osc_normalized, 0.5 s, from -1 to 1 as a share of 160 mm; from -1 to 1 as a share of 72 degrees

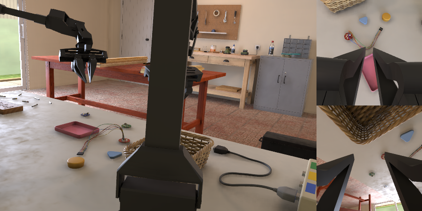R 402 -222 142, 10 28 -95, -92 40 2, 47. L 365 60 173, -29 -60 -74, -90 43 1, 11. Camera -191 -655 317, 77 59 -23, 62 -78 6

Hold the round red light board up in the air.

[-0.011, 0.676, -0.356, 0.113, -0.009, 0.402, -0.42, 0.105, -0.187, -0.100, -0.119, 0.049, 0.201, 0.65]
